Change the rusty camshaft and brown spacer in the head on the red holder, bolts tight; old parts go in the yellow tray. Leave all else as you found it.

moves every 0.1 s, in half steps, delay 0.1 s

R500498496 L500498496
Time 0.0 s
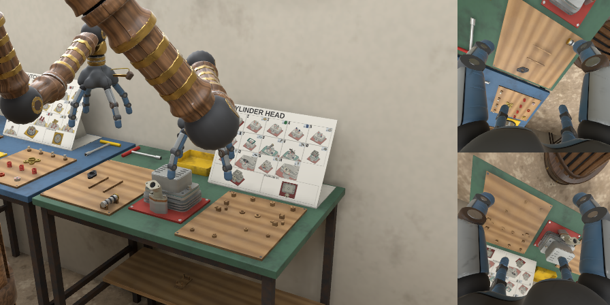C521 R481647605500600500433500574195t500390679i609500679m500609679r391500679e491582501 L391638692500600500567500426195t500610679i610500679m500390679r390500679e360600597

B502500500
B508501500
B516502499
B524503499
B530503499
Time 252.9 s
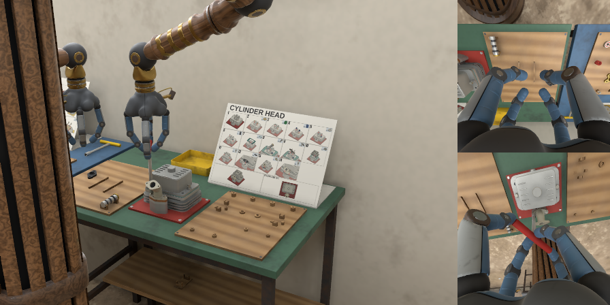C521 R438647640500600500506500400103t500439678i515500678m500562678r487500678e515528586 L377654677500600500404500472042t500531679i531500679m500470679r469500679e302576604

R500486496500522500500t501529491
R500490498500558498500e496508500
R500494496500586500500t501529492e500514496
R500496496500594500500
R500498496500594500500
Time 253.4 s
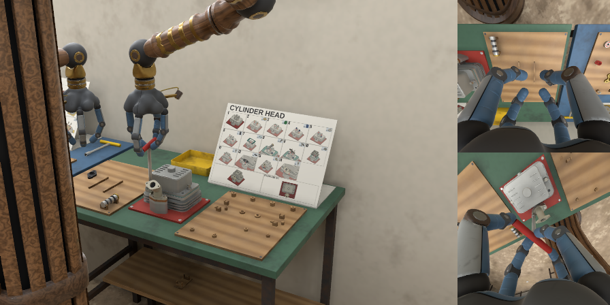C521 R438645639500600500458500409103t500439678i515500678m500561678r487500678e516531584 L377654677500600500404500472042t500531679i531500679m500470679r469500679e302576604

R498498496500594500500e498530490
R498498496500594500500e498524492
R498498496500594500500
R498498498500596500500e498530488
R500498498500596500500
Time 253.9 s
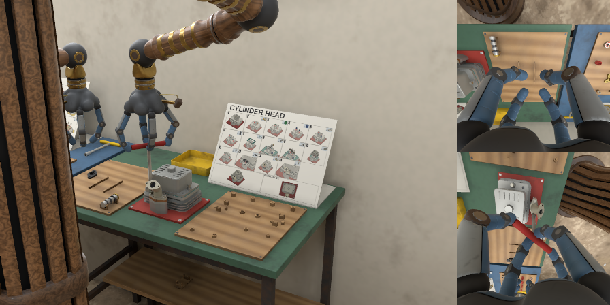C521 R438645639500600500402500479103t500439678i515500678m500561678r487500678e517539580 L377654677500600500404500472042t500531679i531500679m500470679r469500679e302576604

R500498498500594500500e496530488
R500500496500594500500
R498498498500596500500e494534486
R500498498500598500500
R500498498500600498500e492536484
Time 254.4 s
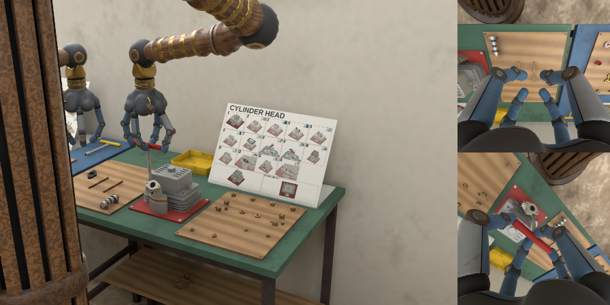C521 R438645640500600500424500565103t500439678i515500678m500561678r487500678e517549575 L377654677500600500404500472042t500531679i531500679m500470679r469500679e302576604

R500498496500600498500
R498498498502598500500e490538480
R500498498502598500500
R502498496500600500500e486540480
R500498496500600500500
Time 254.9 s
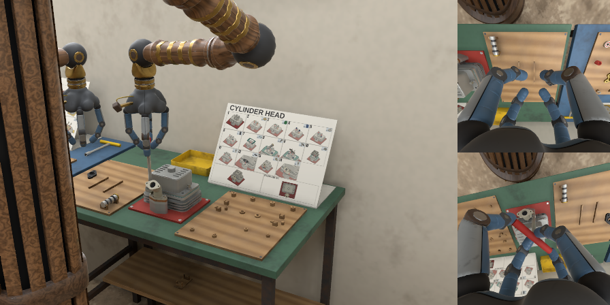C521 R438645640500600500511500599103t500439678i515500678m500561678r487500678e514560569 L377654677500600500404500472042t500531679i531500679m500470679r469500679e302576604

R500498498502602500500e480540478
R500498498502604500500
R500498496500604500500t501529492i463500472e476542478
R500500494500604498500t501529492
R500498496500604498500t501529492e470540478
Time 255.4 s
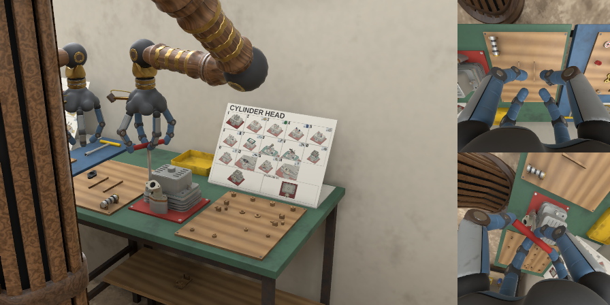C521 R438645640499600500589501545103t500439678i515500678m500561678r487500678e508573562 L377654676500600500404500472042t500531679i531500679m500470679r469500679e302576604

R500498496500604500500t501529491r531500476
R500498496502604500500t501529491i464500472e466538477
R500500496502596498500t501529492
R500500496500558498500t501529492i463500471m502459486
R500504496500518500500t501529492
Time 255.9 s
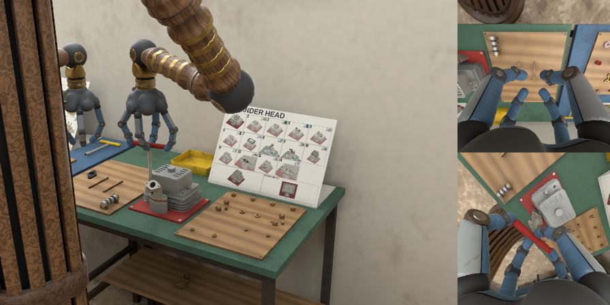C521 R438645640500600500589500454103t500439678i514500678m500562678r487500678e500582556 L377654676500600500404500472042t500531679i531500679m500470679r469500679e302576604

R500506498t501529492
R500508496t501529492i464500472
R500504496t501529492
Rt501529492
Rt501529491i463500471r531500477
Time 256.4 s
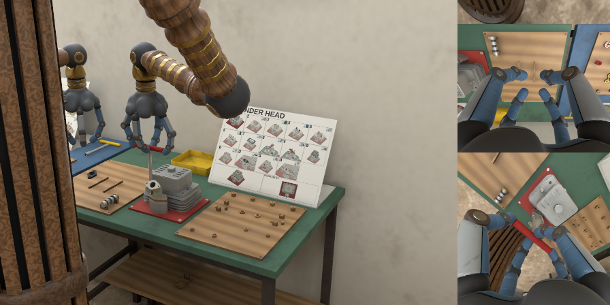C521 R438647640500600500588500452103t500439678i514500678m500562678r487500678e499583555 L377654677500600500404500472042t500531679i531500679m500470679r469500679e302576604

hold
R500498496500494498500
R500498498500458500500e516480518
R498498498500418500500
R500498498502402500500e532458532
R500496498500398500500
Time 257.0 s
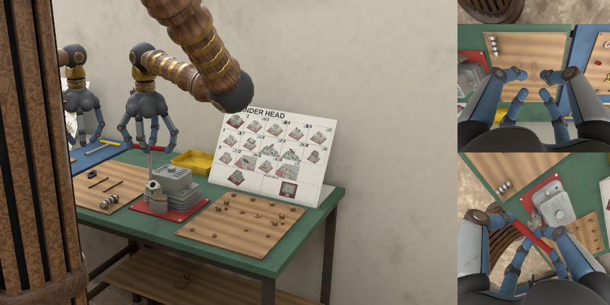C521 R438647640501600500600499492103t500439678i514500678m500562678r487500678e505577559 L377654677500600500404500472042t500531679i531500679m500470679r469500679e302576604

R502496498500398500500e528454532
R500496498500400502500
R500496498500400502500e520456530
R500496498500400500500
R500496498500400500500e514452532
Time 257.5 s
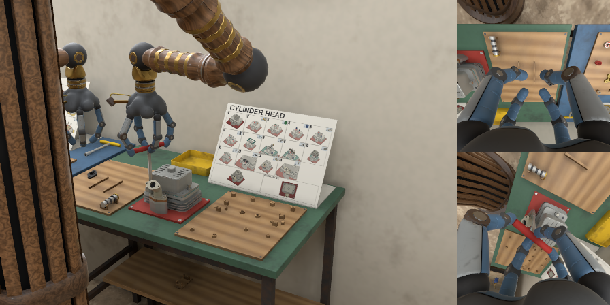C521 R438647640500600500562500578103t500439678i514500678m500561678r487500678e512566566 L377654677500600500404500472042t500531679i531500679m500470679r469500679e302576604

R500496498500400500500
R498496498500398500500e510454530
R498496498500398500500
R500496496500400500500e506458526
R500496496500400500500
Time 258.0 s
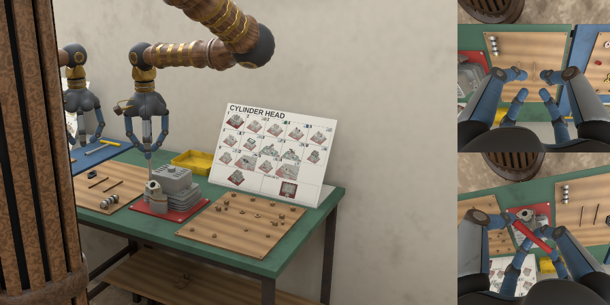C521 R438647640500600500470500595103t500439678i514500678m500562678r487500678e515553574 L377654677500600500404500472042t500531679i531500679m500470679r469500679e302576604

R500498496500402500500e502460524
R498498496500404502500
R500496498500404502500e500464520
R500496498500404500500
R500496496502404500500e496466520
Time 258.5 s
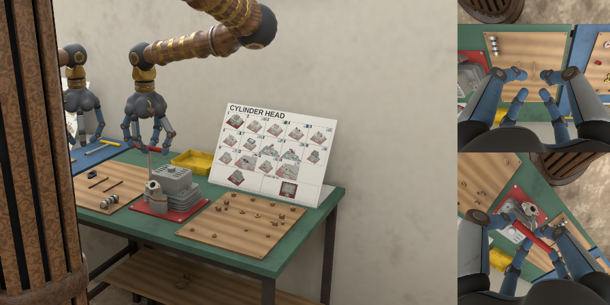C521 R438647640500600500405500531103t500439678i514500678m500562678r487500678e516543579 L377653677500600500404500472042t500531679i531500679m500470679r469500679e302576604

R498496496500404502500
R500496496500404502500e494468518
R500496496500406500500
R500496496500404500500
R500498496500404500500e494474514
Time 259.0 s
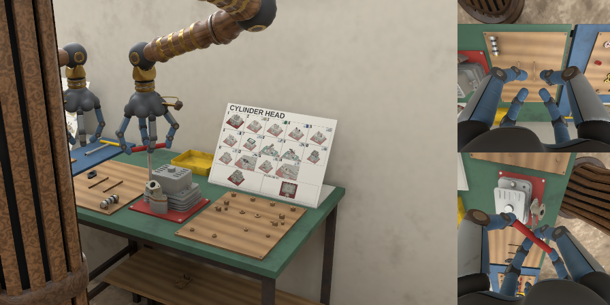C521 R438647640500600500418500443103t500439678i514500678m500562678r487500678e515535583 L377654677500600500404500472042t500531679i531500679m500470679r469500679e302576604

R500498496500404502500
R502498496500406502500e492474514
R502496498500406500500
R500496496500404500500
R500496498500404500500e490478512
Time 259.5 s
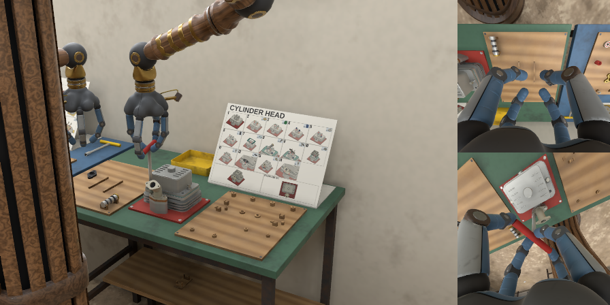C521 R438647640500600500497500400103t500439678i514500678m500562678r487500678e514528587 L377654677500600500404500472042t500531679i531500679m500470679r469500679e302576604

R500498498500404500500
R500498498500420500500e488486510
R500502496500464502500
R500504496500502502500
hold
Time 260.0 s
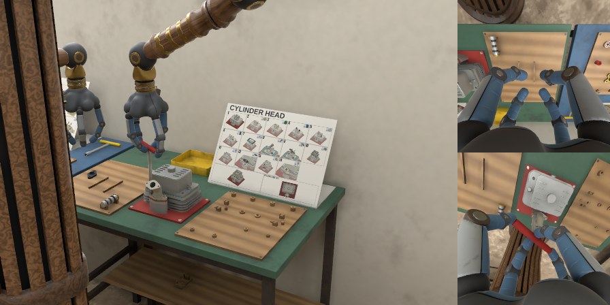C521 R438647640500600500556500417103t500439678i514500678m500562678r487500678e513525588 L377654677500600500404500472042t500531679i531500679m500470679r469500679e302576604

R502500496502504500500
Rt501529492i464499472
hold
R500498498
R500494498
R500490496
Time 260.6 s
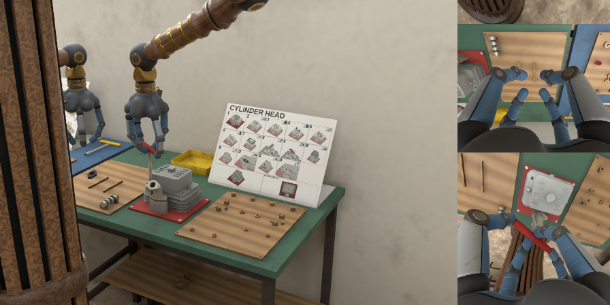C521 R438647640500600500553500415103t500439678i514500678m500562678r487500678e513525588 L377654677500600500404500472042t500531679i531500679m500470679r469500679e302576604

R500484496
R500482496
R498480498
R498478498500510500500
R498478498500546500500
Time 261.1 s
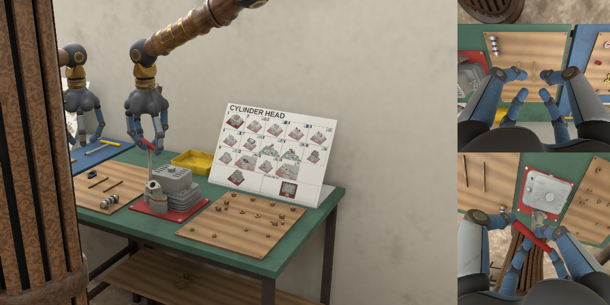C521 R438643640500600500552501415103t500439678i514500678m500561678r487500678e514522588 L377654677500600500404500472042t500531679i531500679m500470679r469500679e302576604

R500478496500580500500
R500478496500592500500
R500478496500592500500
R500476496498592500500e504514494
R500474496500592500500e504508496
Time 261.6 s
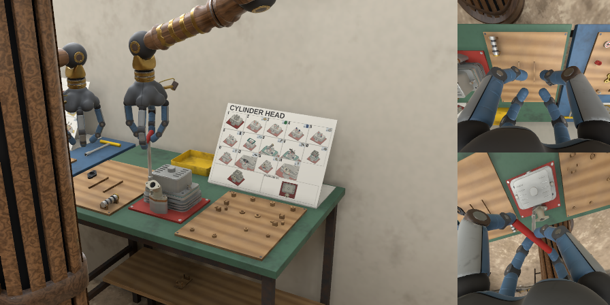C521 R438638640500600500478500402103t500439678i514500678m500561678r487500678e518526585 L377654677500600500404500472042t500531679i531500679m500470679r469500679e302576604

R500472496500594500500e506508494
R500472496500594500500e504512494
R500472496500592500500e504512494
R506478492500594500500e508516490
R514484490500596500500e512518486
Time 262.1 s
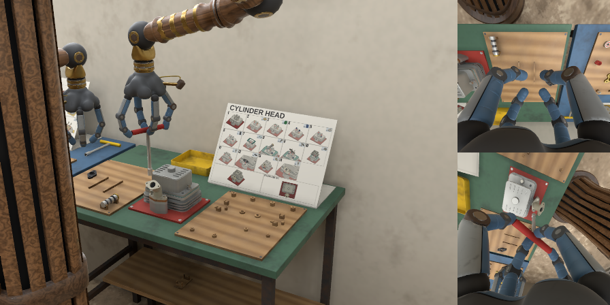C521 R438631639500600500410500457103t500439678i514500678m500561678r487500678e521529582 L377654677500600500404500472042t500531679i531500679m500470679r469500679e302576604

R520490488498596500500e516524480
R524494484498596500500e518528476
R526494484500596500500e520530474
R524494484500596500500e518532474
R520498486500596500500e512534474
